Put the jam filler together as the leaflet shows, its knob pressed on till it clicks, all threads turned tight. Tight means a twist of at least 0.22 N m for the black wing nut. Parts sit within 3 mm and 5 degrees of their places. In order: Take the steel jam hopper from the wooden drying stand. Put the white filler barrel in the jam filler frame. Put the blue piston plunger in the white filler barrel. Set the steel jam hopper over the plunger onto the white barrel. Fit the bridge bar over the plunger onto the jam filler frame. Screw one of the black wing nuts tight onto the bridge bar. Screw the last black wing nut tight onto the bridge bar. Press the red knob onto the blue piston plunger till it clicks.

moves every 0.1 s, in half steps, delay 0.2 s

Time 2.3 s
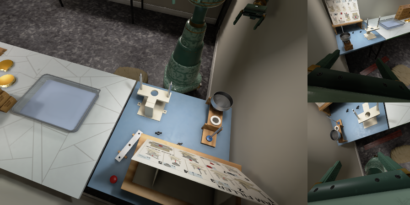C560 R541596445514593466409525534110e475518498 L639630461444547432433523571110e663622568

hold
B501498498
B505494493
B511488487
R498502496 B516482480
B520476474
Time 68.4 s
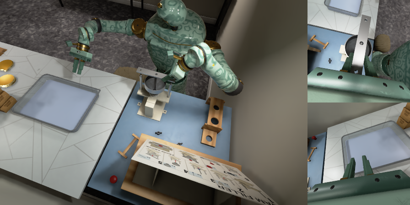C560 R396674400470565430408500540022e407666504 L518647374447583518532500595031e602648362

hold
L503504499
L501512498
L501516498
L502516501
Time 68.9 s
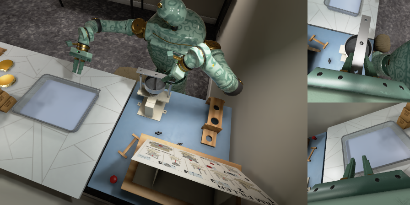C560 R396674400470565430408500540022e407666504 L518648374447583518532500595031e602649362

L501514503
L502510501
L502506501
hold
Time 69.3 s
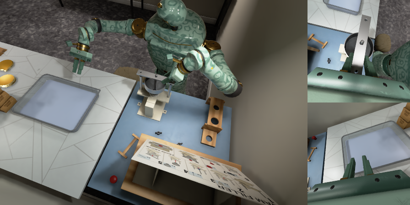C560 R396674400470565430408500540022e407666504 L518651374447583518532500595031e603652362

hold
hold
L501504503
L501512503
L502514501
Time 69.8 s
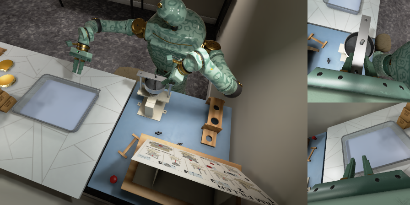C560 R396674400470565430408500540022e407666504 L518652374447583518532500595031e603652362

L500512500
L500506500
hold
hold
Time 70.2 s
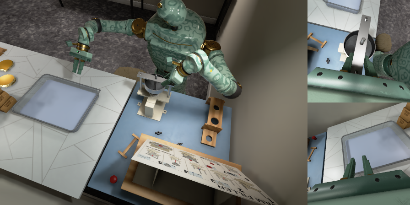C560 R396674400470565430408500540022e407666504 L518655374447583518532500595031e604655362

L502498501500500500521
hold
hold
hold
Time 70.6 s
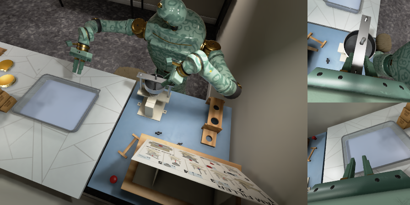C560 R396674400470565430408500540022e407666504 L518656374447583518532499595046e604655362

L502490501
L504474500
L508458498
L511446497
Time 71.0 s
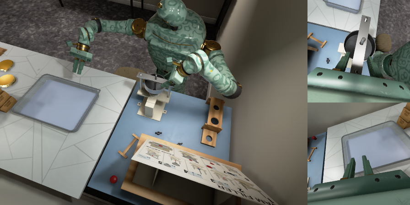C560 R396674400470565430408500540022e407666504 L518654374447583518532499595052e604654362

L508456491501494498500
L500484484502482497500
L496510472505466491500
L494522459509452489500
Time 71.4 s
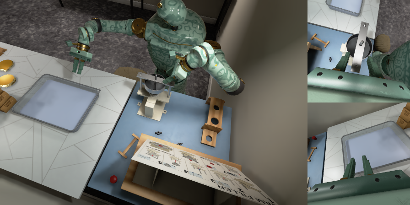C560 R396674400470565430408500540022e407666504 L520645372447583517529499596052e604648363

L493526449511440486500
L492532439515430483500
L491538434517418480500
L491542429518410478500
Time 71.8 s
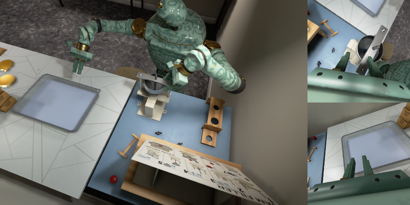C560 R396674400470565430408500540022e407666504 L518650363451587505493490599052e604645363

L493544430517406475500
L495546434517404475500
L497548440517402475500
L500548446519402476500
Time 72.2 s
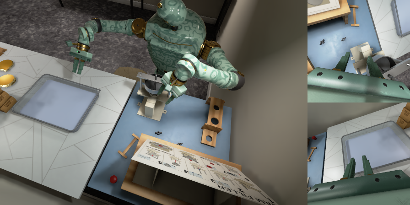C560 R396674400470565430408500540022e407666504 L516660348468594491433484572052e600639364

L500548453519404476500
L500548458517404475500
L499544467513402482500e435482515
L498536476507400492500e460486513
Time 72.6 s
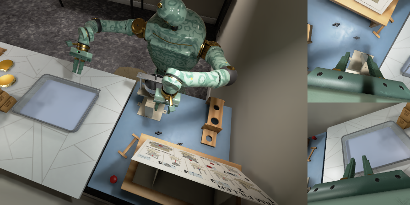C560 R396674400470565430408500540022e407666504 L516671336495600492400495501052e584632367

L500528481503400499500e476492509
L499526486499400502500e480492507
L498526487499400502500e483494506
L497526489498400503500e490504501
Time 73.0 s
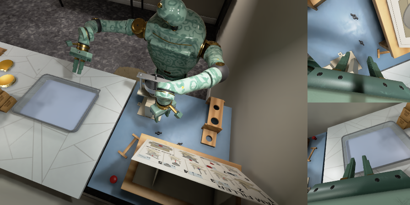C560 R396674400470565430408500540022e407666504 L515679332502600496424499434052e577630369

L500528488498400503500e493514496
L499530490498400503500e491516495
L498530492499400502500e493520496
L499530495499398502500e496520495
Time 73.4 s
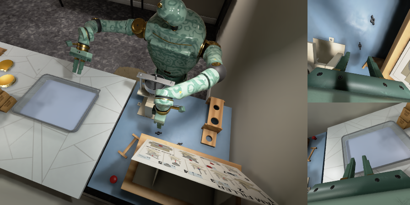C560 R396674400470565430408500540022e407666504 L515684329503600497478498402052e576631369

L501530494499398502500e497520493
L500528496498398503500e500512496
L499528497498400503500e503516495
L501528498499404502500e502512497
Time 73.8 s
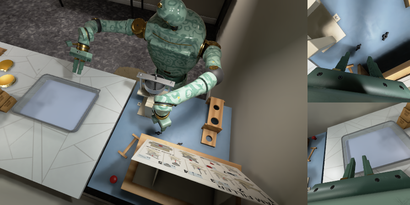C560 R396674400470565430408500540022e407666504 L515691328502600499557498418052e574636367

L500528500501412503500e503516495
L500524500499422502500e504510498
L502520501499434502500e505504499
L501514503499446502500e507506497
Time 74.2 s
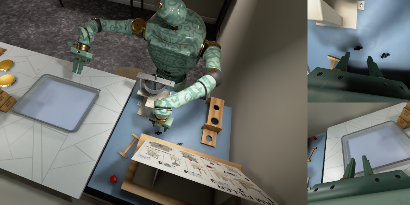C560 R396674400470565430408500540022e407666505 L514697327501600500592499462052e574638367

L502510501499460502500e508512495
L502508501499474502500
L502504501500486500500
L499500502500494500500
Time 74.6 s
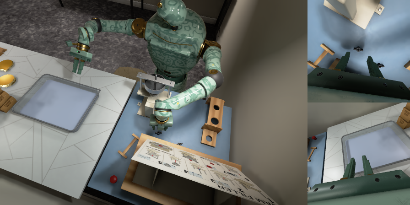C560 R396674400470565430408500540022e407666505 L515700327500600500600500497052e575640366

hold
L502498501
hold
hold
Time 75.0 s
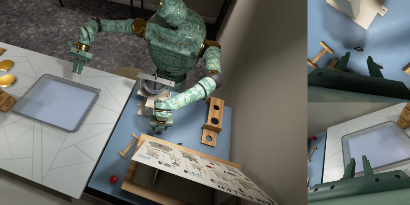C560 R396674400470565430408500540022e407666505 L514700327500600500600500501052e576640366

hold
L500524500500502500506
L500550500
L501566498500504500500
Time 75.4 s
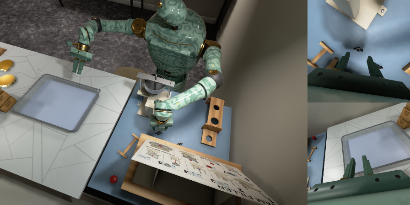C560 R396674400470565430408500540022e407666505 L515700327500600500600500501052e576640366

L501564498499504502500
L500552500
L500536500
L499516502
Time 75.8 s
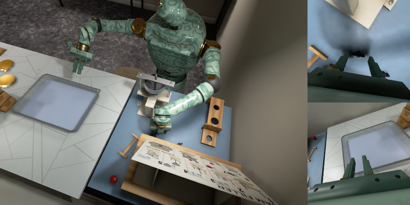C560 R396674400470565430408500540022e407666505 L515714327500600500600500498058e576647365

hold
L502498501
hold
hold
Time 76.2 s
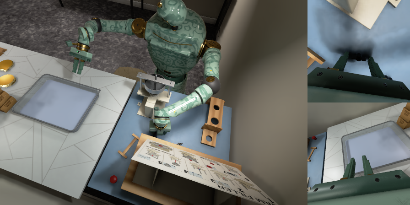C560 R396674400470565430408500540022e407666505 L514717327500600500600500498058e576650364

hold
L500498500500500500460
L500498500500500500460
L501498503500500500460
L501498503500500500490
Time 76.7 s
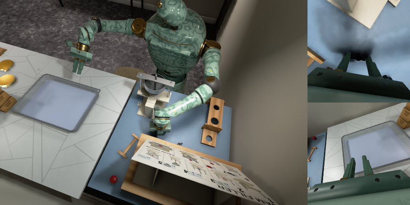C560 R396674400470565430408500540022e407666505 L514717327500600500600500499039e576650364

L500488500500500500490
L500470500500500500490
L503442502
L510412506
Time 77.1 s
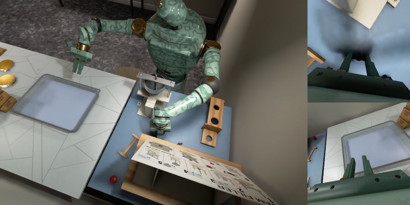C560 R396674400470565430408500540022e407666505 L514716327500600500600500498039e576649364

L522394511e524436507
L535392516e534432509
L552400522e552434510
L565406527
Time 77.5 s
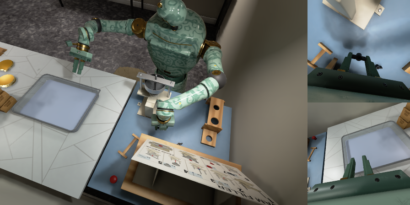C560 R396675400470565430408500540022e407666504 L518695329500600499600500498039e581637366

L575418534
L579428536
L574444533
L559460526
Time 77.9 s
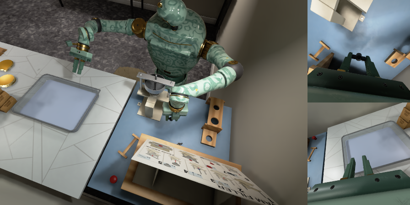C560 R396674400470565430408500539022e407666505 L533678335499600499600501498039e597625369

L537478515
L516492508
hold
hold
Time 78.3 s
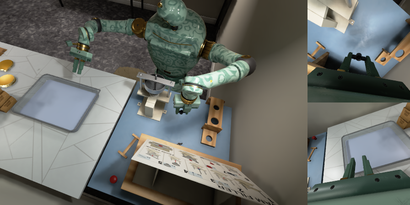C560 R396674400470565430408500540022e407666505 L541672338500600500600500498039e606622371

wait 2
R502494501
R501490503e500496500 L500500500e497496498
R501484503e502490501 Le497494501
R501482503e503488499 Le497492501
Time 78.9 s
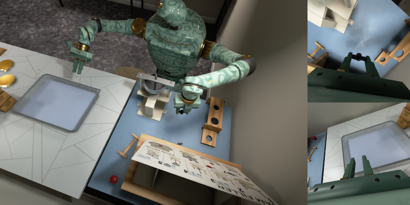C560 R396674400470565430408500540022e407666504 L541672338500600500600500498039e605622371

R502480501e503486499 Le499492502
R502476501e503484499 Le499490502
R502472501e504480498 Le498488503
R502468501e505478499 L502502501e498486503
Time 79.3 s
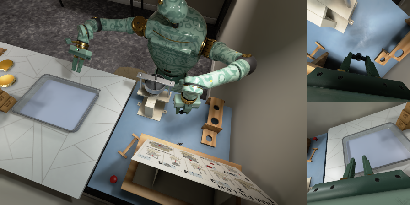C560 R396671400470565430408500540022e408664504 L541672338500600500600500498039e605621372

R501466503e505474499 Le497484505
R501464503e505472499 L502500501500500500500e495484504
R502462501e505468499 Le495484504
R502458501e507464500 Le496480507
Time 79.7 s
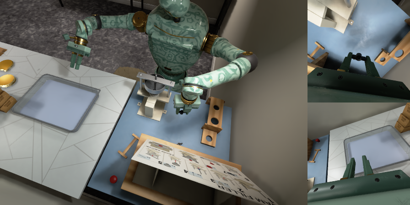C560 R396663400470565430408500540022e409657504 L541673338500600500600500498039e605617373

R502456501e507464500 L501500503e496480507
R502454501e507462500 Le496480507
R500454500e507460500 Le493480508
R500452500499500502500e507458500 Le493478508
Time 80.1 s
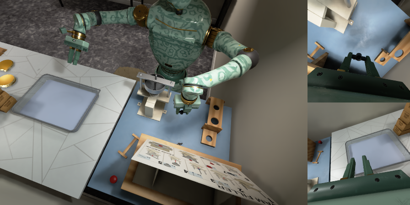C560 R396655400470565430408500540022e410650503 L541672338500600500600500498039e604613374

R502452501e507460500 Le493480508
R502452501e507460497 Le493482508
R500450500e507460497 Le493482508
R502450501e507458497 Le493482508
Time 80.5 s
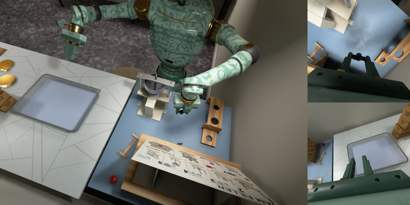C560 R396646400469564430408500540022e412643503 L541673338500600500600500498039e603609375

R502454501e508458498 L502498501e493482508
R502456501e507458500 Le492482509
R500456500e507458500 Le492482509
R499456502e507458500 Le490482508
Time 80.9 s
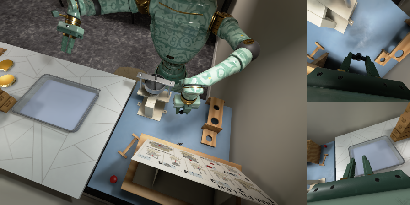C560 R396636400469564430408500540022e413634502 L541673338500600500600500498039e601606377

R502456501e507458500 Le490482508
R502460501e507458500 Le490484508
R500462500e507460500 L502496501e489484510
R500464500501500498500e508458502 Le488482512
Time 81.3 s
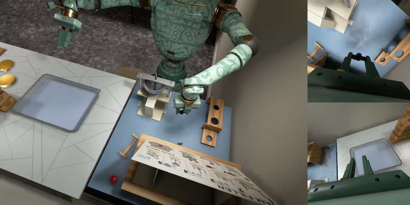C560 R396626400469564430408500540022e415623502 L541673338500600500600500498039e598601379

R502466501e506460501 Le489482510
R502470501e505468503 Le490488508
R500476500e503476502 Le493492508
R500478500e503478502 Le494490506
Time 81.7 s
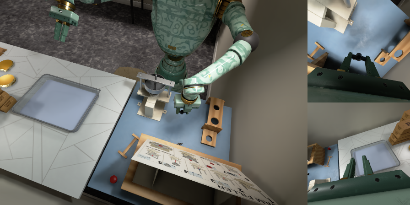C560 R396619400470565430408500540022e416615502 L541672338500600500600500498039e596598381

R502482501e502482501 L499496502e495492504
R502482501e502486501 Le495494504
R500486500e503490499
Re502492501
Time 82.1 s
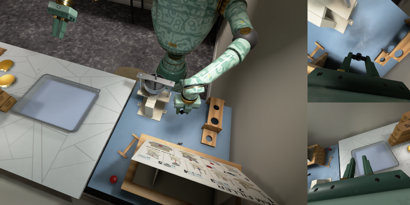C560 R396616400470565430408500540022e417612502 L541672338500600500600500499039e595597382

hold
hold
hold
hold
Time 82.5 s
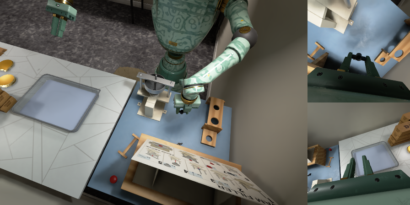C560 R396615400470565430408500540022e417610502 L541672339500600500600500498039e594596383

hold
L499474506500494500500
L495448516500484500500
L486428536500476500500
L479424555500472500500
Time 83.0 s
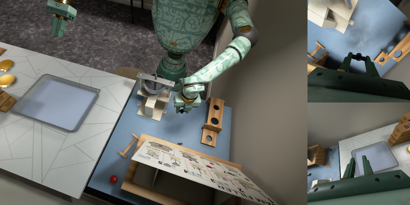C560 R396614399470565430408500540022e417610502 L540667340500600500600500504039e596593383

L477434561500468500500
L478448559501464498500
L475456562501462498500
L472458567500462500500
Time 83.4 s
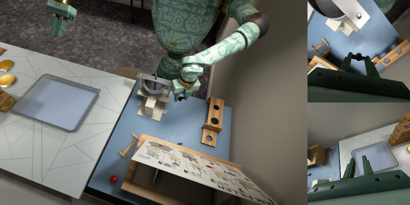C560 R396614400470565430408500540022e417610502 L536654351500600499597500526039e598581384

L470458573500464500500e496462511
L470460573502466501500
L477468558502472501500
L484478542500480500500
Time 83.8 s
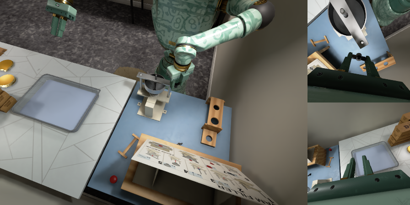C560 R396614400470565430408500540022e417610502 L530646365500600499587500550039e596572387

L491488523500490500500
hold
hold
L502500501
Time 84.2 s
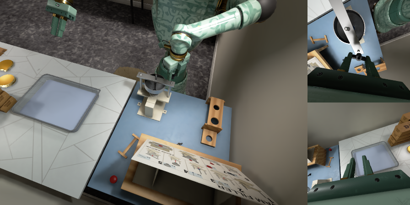C560 R396614400470565430408500540022e417610502 L527643371500600500582500558039e595569388

hold
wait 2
L501518498
L502536497
L501538498499500502500
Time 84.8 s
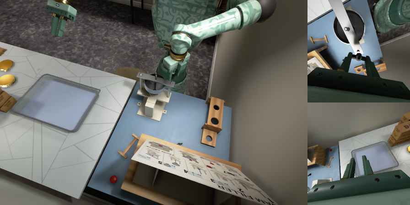C560 R396614400470565430408500540022e417610502 L527643371500600500582500558039e595569388

L501528498
L502524501
L502520501
L500518500
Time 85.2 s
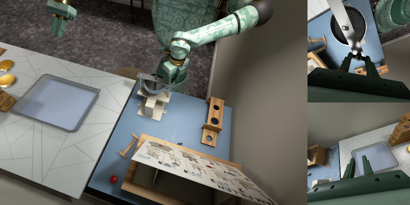C560 R396614400470565430408500540022e417610502 L527650370499600499582501558039e595573387

L503508499
hold
hold
L503508499500520500500
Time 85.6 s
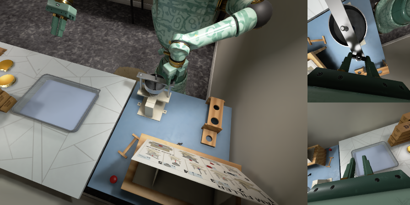C560 R396614400470565430408500540022e417610502 L527652371499600499582501558039e594574386

L503508499501544498500
L503508499499574497500
L503508499499598497500
L503508499499612497500
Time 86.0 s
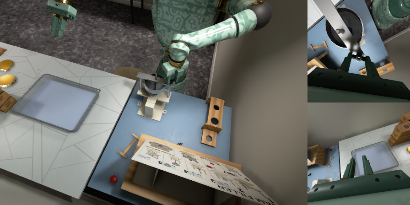C560 R396614400470565430408500540022e417610502 L527652371499600499592501540039e595575386

L504508500499616497500
L504508500499616497500
L504508500499616497500
L504508500499616497500
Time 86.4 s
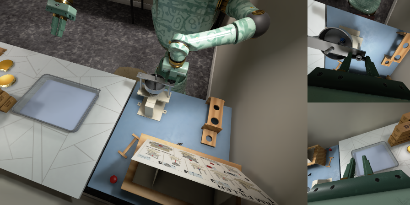C560 R396614400470565430408500540022e417610502 L527652370498600499589501454039e598583384

L504508500499616497500
L506508501499616497500
L507508500497616498500
L505508499497616498500
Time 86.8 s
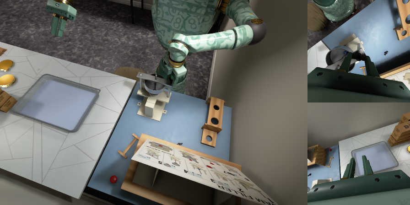C560 R396614400470565430408500540022e417610502 L527652371498600500527501404039e599590383

L505508499497616498500
L505508499497616498500
L505508499497616498500
L507508497497616498500
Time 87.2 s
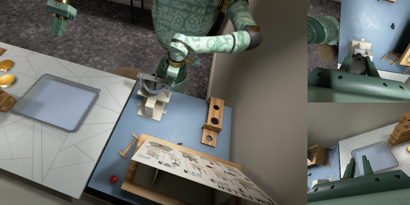C560 R396614400470565430408500540022e417610502 L527652371499600500448499415039e599597382

L505506496498616499500
L505506496498616499500
L504506498498616499500
L502506497498616499500
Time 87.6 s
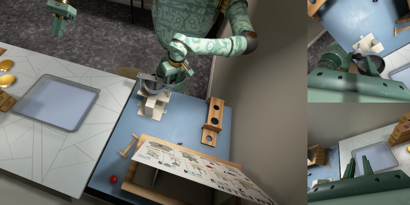C560 R396614400470565430408500540022e417610502 L527652371499600500402499480039e599603383

L502506497498616499500
L502506497497616501500
L502506497497616501500
L499506497498616499500
